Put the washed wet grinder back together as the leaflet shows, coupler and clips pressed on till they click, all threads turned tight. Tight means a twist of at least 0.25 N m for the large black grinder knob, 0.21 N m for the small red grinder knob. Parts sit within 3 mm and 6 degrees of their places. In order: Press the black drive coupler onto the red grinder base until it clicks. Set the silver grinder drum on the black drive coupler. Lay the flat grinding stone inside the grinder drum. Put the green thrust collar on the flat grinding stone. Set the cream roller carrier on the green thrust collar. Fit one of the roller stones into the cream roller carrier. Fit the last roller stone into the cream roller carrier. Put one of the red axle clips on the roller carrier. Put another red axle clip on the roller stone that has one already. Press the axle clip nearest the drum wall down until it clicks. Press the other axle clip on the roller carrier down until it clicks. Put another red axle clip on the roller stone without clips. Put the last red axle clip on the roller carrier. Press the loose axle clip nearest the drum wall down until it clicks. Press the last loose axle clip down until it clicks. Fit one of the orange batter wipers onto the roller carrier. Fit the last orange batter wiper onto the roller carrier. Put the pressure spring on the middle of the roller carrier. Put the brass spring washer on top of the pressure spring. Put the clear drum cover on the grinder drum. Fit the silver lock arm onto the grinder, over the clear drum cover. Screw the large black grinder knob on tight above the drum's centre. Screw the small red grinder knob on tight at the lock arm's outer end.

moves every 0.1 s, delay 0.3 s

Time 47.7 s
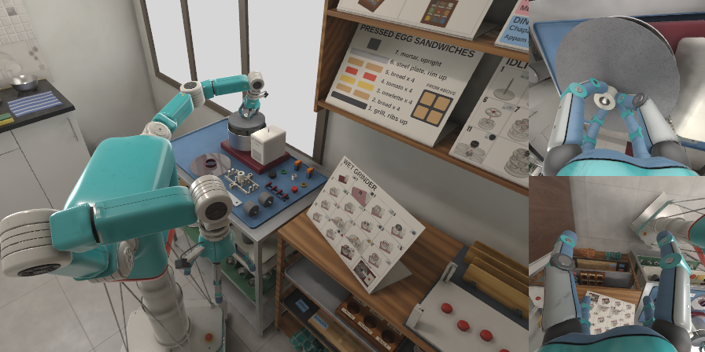C539 R476661364499600501492499600126t500427623i572500623m500572623r428500623e408608339 L479708625481596519598520497017t500504622i526500622m500473623r495500622e420663594

Lt501479484i460498468m503542469r531498470
L500497499t501479484i460498468m503542469r531498470
L500507499t501479484i460498468m503542469r531498470
L499518499t501479484i460498469m503542469r531498471
L500525499t501479484i460498469m503542469r531498471
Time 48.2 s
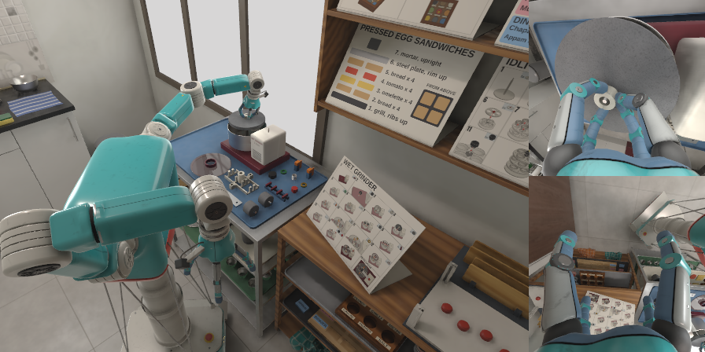C539 R476661364499600501492499600126t500427623i572500623m500572623r428500623e408608339 L479708625481596519598520497017t500504622i526500622m500473623r495500622e420663594

L500527499t501479484i460498469m503542469r531497471
L500527499t501479485i460498469m503542469r531497471
L499527499t501479485i460497469m503542469r531497471
L500526499t501479484i460497468m503542468r531497471
L500523499t501479484i460497468m503542468r531497471
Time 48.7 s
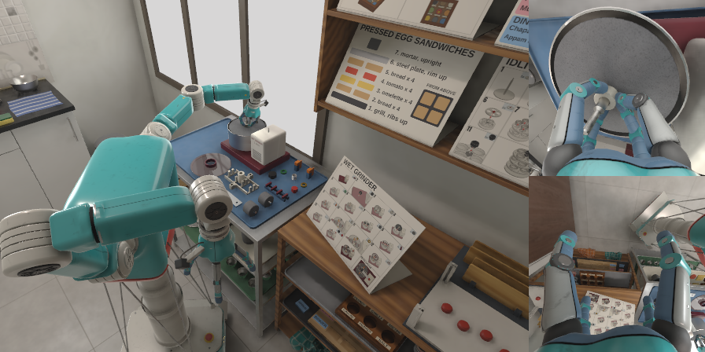C539 R476661364499600501492499600126t500427623i572500623m500572623r428500623e408608339 L479723625481596519598520497017t500504622i526500622m500473623r495500622e420668595

L499516499t502479484i460497468m503542469r531497471
L499508499t502479484i460497469m503542469r531497471
L500501499t502479484i460497469m503542469r531497471
Lt502480484i460497468m503542469r531497471
Lt502480485i460497469m503542469r530497472
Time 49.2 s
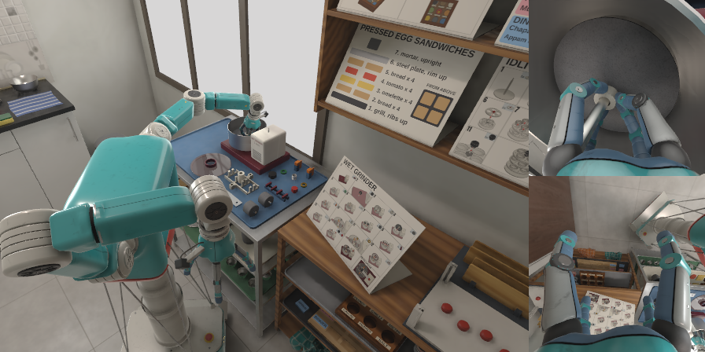C539 R476661364499600501492499600126t500427623i572500623m500572623r428500623e408608338 L479735625481596519598520497017t500504622i525500622m500473623r495500622e420673595

Lt502480484i460497468m503542469r530497471
Lt501493494i473498484m503529484r517498487
Lt500510498i509500499m500492499r492500500
Lt500510498m500491499
Lt500510498i508500498m500491499r492500500
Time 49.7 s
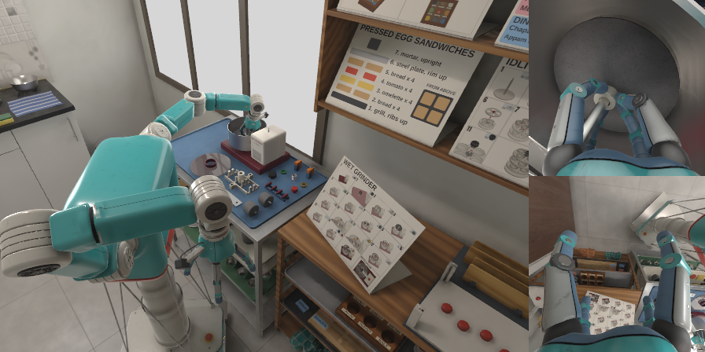C539 R476661364499600501492499600126t500427623i572500623m500572623r428500623e408608338 L479736625480596519598521497017t500504622i526500622m500473623r495500621e421674595

L498502500500500499500t500507502i512500500m500489500r492500502
Lt500502503i506500501m500495501r497500502
Lt500500503i502500502m500499501
Lm500502501r501500501
Lt500499501
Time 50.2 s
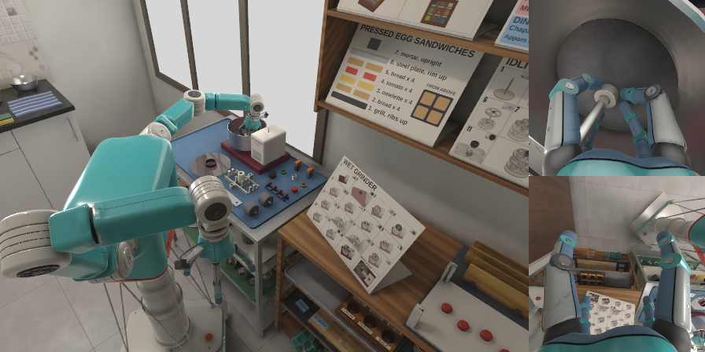C539 R476661363499600501492499600126t500427623i572500623m500572623r428500623e408608338 L479736625481596519598520497042t500516621i538500621m500461622r485500622e421673595

Lr501500500
Li499500501m500501500
hold
hold
L499490500t500516500i494500500m500506500r483500500
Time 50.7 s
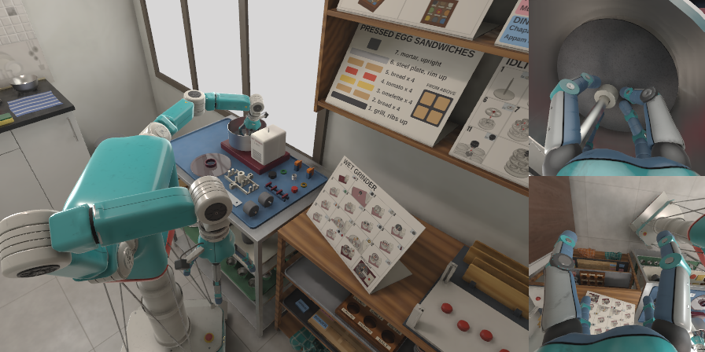C539 R476661363499600501492499600126t500427623i572500623m500572623r428500623e408608339 L479736625481596519598520497039t500515623i537500623m500463623r486500623e421674595

L500478499t500522500i500500499m500501500r477500500
L500465499i501500500m500499500
L500456499
L500447500
L500443499
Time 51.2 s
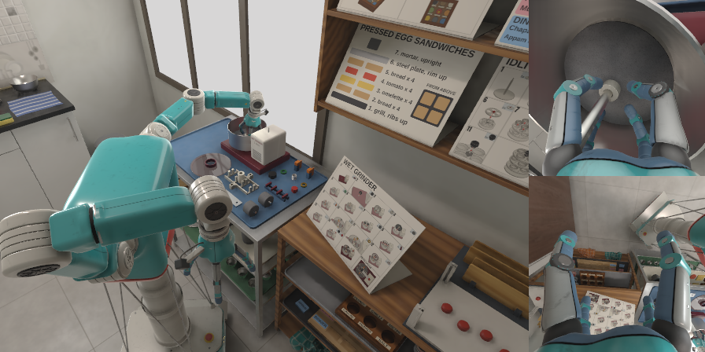C539 R476661364499600501492499600126t500427623i572500623m500572623r428500623e408608339 L479730625481596519598520497053t500531624i535500623m500465623r471500623e420672595

L503453495499500500500
L509466488
L522478475498501499500
L534485462497501498500e526497488
L539488455497501497500e530493485
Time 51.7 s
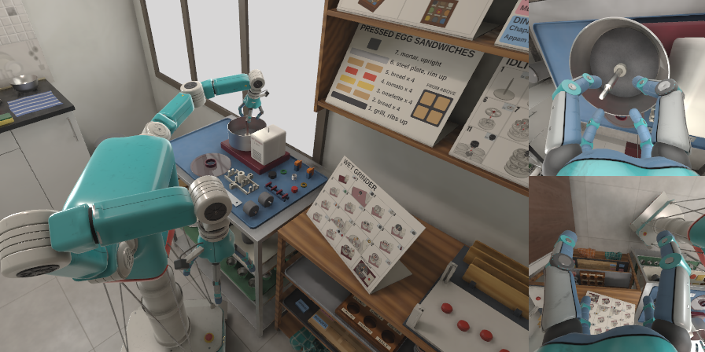C539 R476661363500600501492499600126t500427623i572500623m500572623r428500623e408608339 L481704623482597518598519497060t500537623i536500623m500463623r463500623e421663594

L540488453498501497500e534490482
L540489454497501497500e534490479
L541492454497502497500e535493476
L540503455497502497500
L538515456496502497500
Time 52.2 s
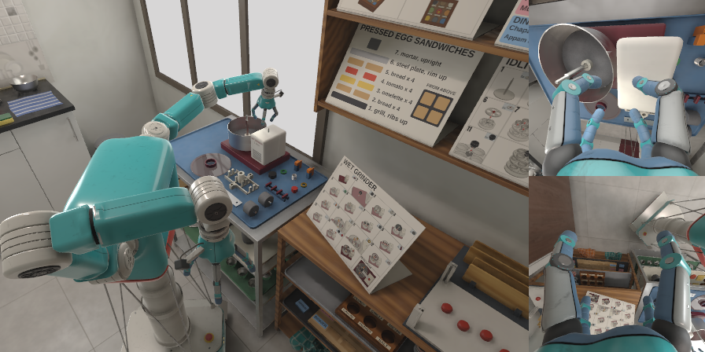C539 R476661363499600501492499600126t500427623i572500623m500572623r428500623e408608339 L500697602486598514599515494060t500537623i536500623m500463623r463500623e435660587

L532530463496501496500
L526543470496502495500
L518552479496502496500
L512557485496502496500
L508560491497501496500
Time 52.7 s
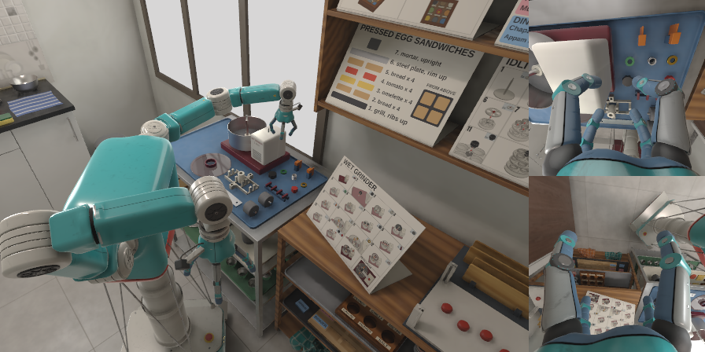C539 R476661363499600501492499600126t500427623i572500623m500572623r428500623e408608338 L521709578493599507599508490060t500537623i536500623m500463623r463500623e453664574

L505559494497501496500
L502550497497501497500
L500537499498501498500
L500519500
L500505500
